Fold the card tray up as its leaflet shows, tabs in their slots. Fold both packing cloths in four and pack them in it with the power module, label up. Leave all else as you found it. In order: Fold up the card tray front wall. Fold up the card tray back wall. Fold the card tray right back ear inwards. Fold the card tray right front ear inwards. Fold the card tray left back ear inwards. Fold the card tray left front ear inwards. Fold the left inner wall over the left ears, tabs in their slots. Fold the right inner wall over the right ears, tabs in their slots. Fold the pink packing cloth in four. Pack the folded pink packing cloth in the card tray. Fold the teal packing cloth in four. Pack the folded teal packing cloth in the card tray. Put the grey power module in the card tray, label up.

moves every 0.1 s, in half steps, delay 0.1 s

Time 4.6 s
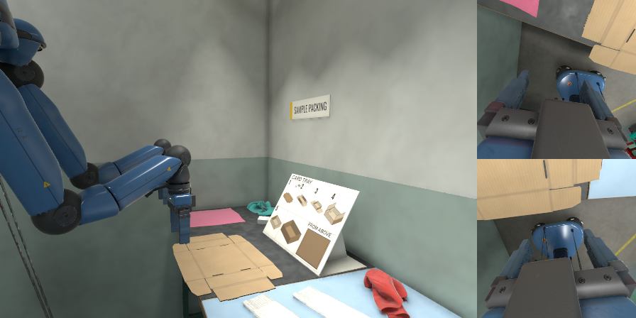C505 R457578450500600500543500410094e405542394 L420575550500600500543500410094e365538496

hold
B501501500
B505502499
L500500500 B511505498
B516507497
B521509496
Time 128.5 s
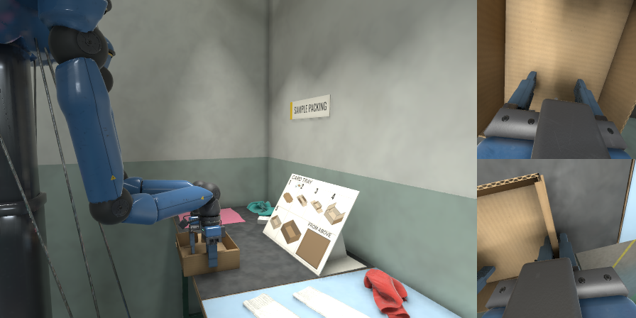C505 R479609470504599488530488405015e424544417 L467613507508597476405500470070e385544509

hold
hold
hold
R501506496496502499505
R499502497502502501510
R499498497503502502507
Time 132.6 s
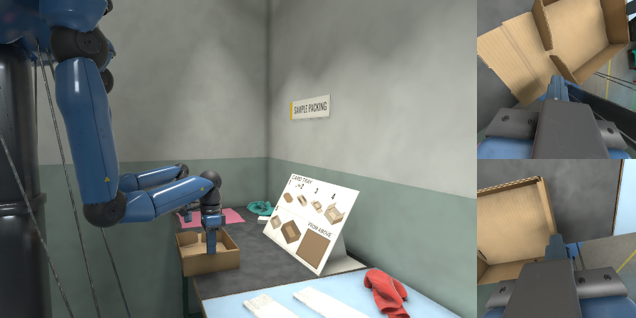C505 R478598469501600499529499404000e421544413 L447594535523582447468455416000e377545510

R500510500 L477516521480476508500
L478518522480474508500
L480518523479474510500
L480516523479476510500
L478516522480476508500
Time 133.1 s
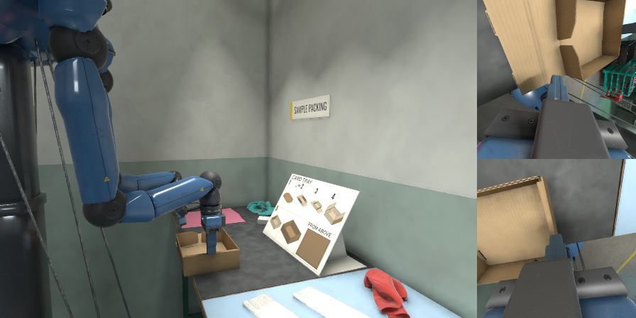C505 R478599469501600499529499404000e421544413 L441599541530572438493437423000e378544513

L478516522480476508500
L480516523480476508500
L479516524480474508500
L480518523477474509500
L480518523479476510500
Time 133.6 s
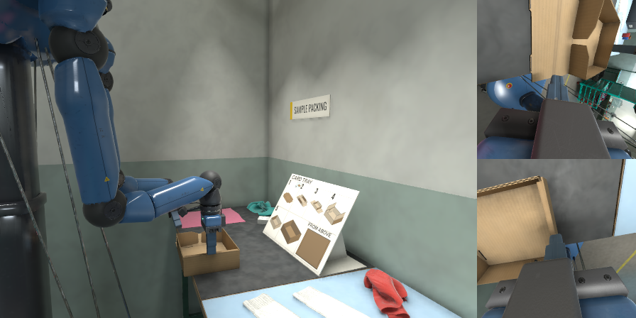C505 R478599469501600499529499404000e421544413 L434604547541561433515422439000e379544518

L479516524480476508500
L479516524480476508500
L482516524480476508500
L489510512
L497502505499496502500
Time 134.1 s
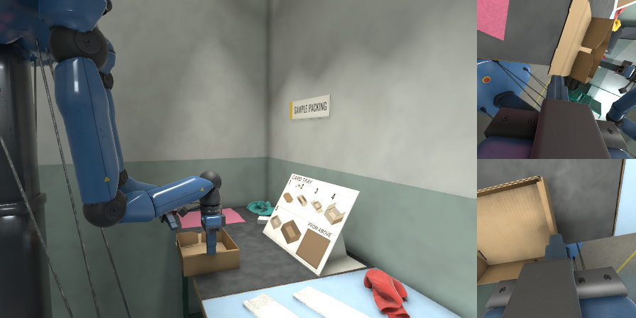C505 R478599469501600499529499404000e421544413 L429607553551553432531415458000e379543523

hold
hold
L503500499
hold
hold
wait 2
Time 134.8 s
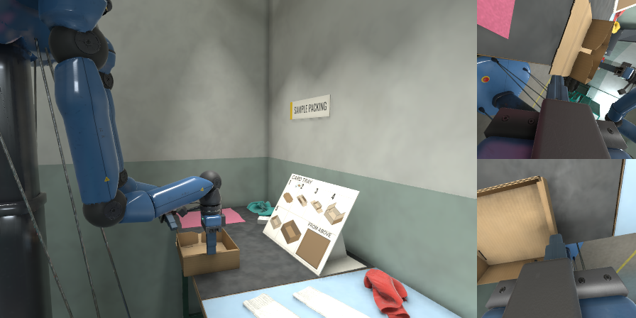C505 R478599469501600499529499404000e421544413 L429607553551553433532415457000e379543523

R500496500
R501484503500500500510
R497484527
R493492550500500500520
R491496561
R493498558500502500506
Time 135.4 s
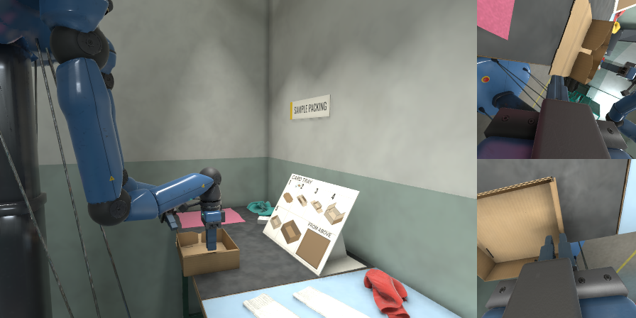C505 R478596475500600499529499404019e424544417 L430607553551553433532415457000e379543523

R496514536
R499532512502500501505
R500538500
R499538497500500500505
R498538499
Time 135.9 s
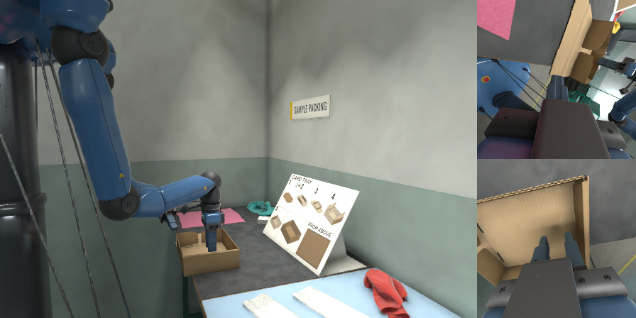C505 R477603483500600499529499404035e426543421 L429607553551553433532415457000e379543523

R500538500500500500505 L500500500
R502538501
R500536500
R500528500
R498520499
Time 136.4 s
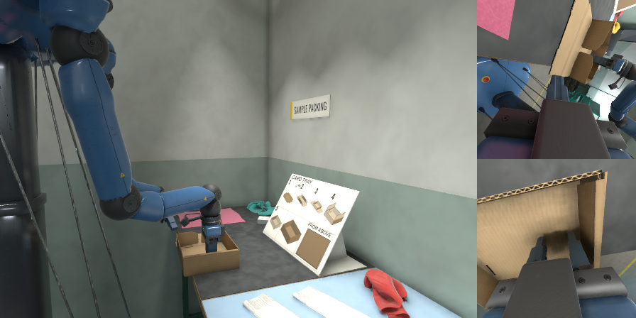C505 R476612483500600499529499404040e427543422 L430607553551553433532415457000e379543523

R496510499
R491508496
R487508494
R487508494
R492510494
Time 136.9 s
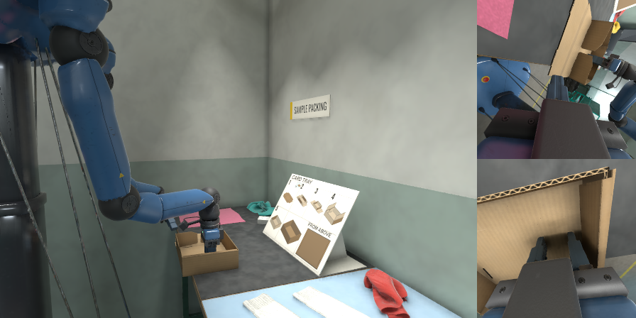C505 R476614483500600500529500404040e426543421 L429607553551553433532415457000e379543523

R496514495
R498514496
hold
hold
L502520501
